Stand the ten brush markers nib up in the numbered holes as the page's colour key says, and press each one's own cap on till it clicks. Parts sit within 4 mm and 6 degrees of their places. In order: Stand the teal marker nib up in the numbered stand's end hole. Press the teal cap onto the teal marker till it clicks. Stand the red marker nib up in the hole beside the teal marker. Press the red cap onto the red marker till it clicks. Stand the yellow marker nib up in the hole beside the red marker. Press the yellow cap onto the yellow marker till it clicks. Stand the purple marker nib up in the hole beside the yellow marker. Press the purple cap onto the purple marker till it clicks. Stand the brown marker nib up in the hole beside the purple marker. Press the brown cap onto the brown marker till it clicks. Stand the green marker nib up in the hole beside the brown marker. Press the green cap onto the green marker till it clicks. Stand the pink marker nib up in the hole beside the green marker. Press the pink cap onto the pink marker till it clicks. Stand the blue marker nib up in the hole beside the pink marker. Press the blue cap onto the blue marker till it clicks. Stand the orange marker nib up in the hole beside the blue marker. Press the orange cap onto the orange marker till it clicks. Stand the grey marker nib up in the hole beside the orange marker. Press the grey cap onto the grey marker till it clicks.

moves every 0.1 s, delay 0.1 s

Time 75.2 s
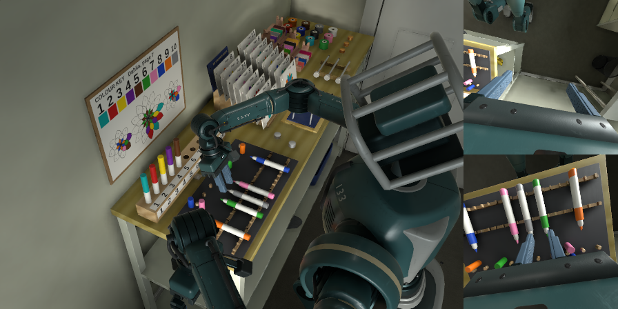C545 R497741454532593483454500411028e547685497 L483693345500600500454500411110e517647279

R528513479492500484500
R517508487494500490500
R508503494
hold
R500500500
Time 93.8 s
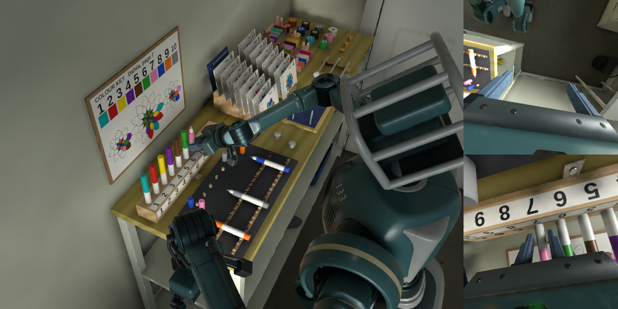C545 R465740503427557538454500411028e571691513 L483693345500600500454500411110e517647279

R517502482499500498500
R522502469497500494500
R523503451494500488500
R521504437491500482500e473491488
R516505427489500479500
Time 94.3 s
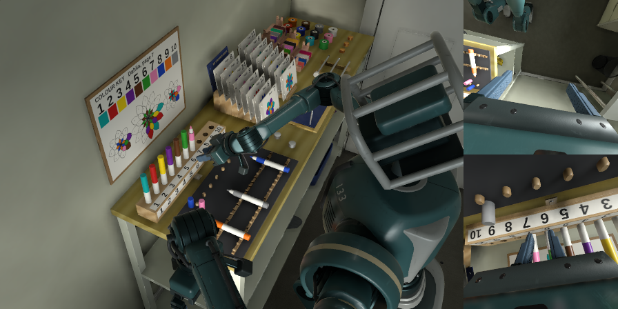C545 R475741487434567534454500411028e571690513 L483693345500600500454500411110e517647279

R510504424489500479500
R502504431492500484500
R495503445495500491500
R492502463498500496500
R493501478
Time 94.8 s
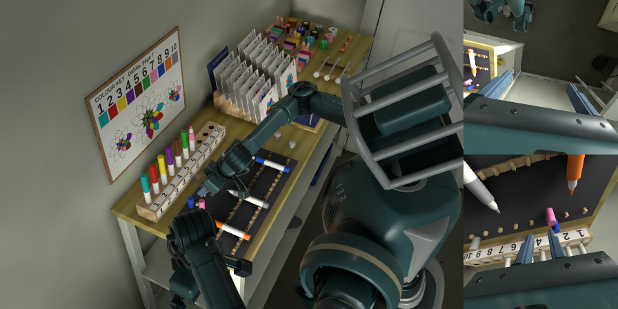C545 R477743454455586523454500411028e551689500 L483693345500600500454500411110e517647279

R496500490
hold
hold
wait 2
R499506499
R498512499
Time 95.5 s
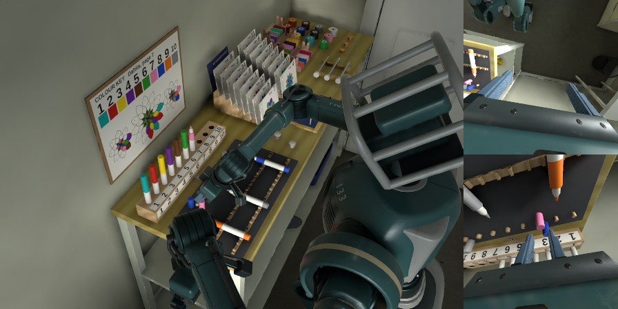C545 R475743450455586523454500411028e547689496 L483693345500600500454500411110e517647279

R499517499
R500518499499500500495
R500514500
R500507500500500500472
R500503500
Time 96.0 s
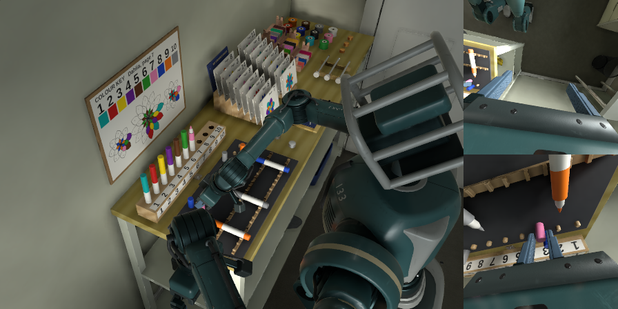C545 R475751450456587523454500411019e547693495 L483693345500600500454500411110e517647279

hold
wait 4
R500498500
R501493501
R502481505
R504472512
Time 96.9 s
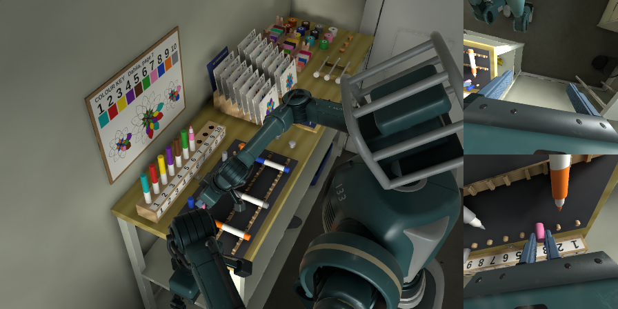C545 R475749450456587523454500411017e547692495 L483693345500600500454500411110e517647279

R503464523
R501461533
R496458542
R491458548
R488460551
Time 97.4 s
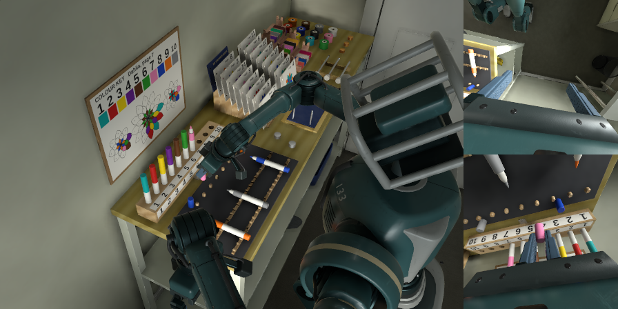C545 R475730466456587523454500411017e553682503 L483693345500600500454500411110e517647279

R487463551
R486469553
R486477552
R487488546
R489495540
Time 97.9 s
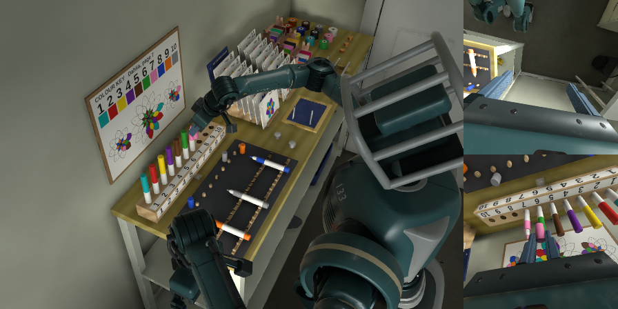C545 R468714492456587522454499411017e561674509 L483693345500600500454500411110e517647279

R492499529
R495500519
R498500508
hold
hold
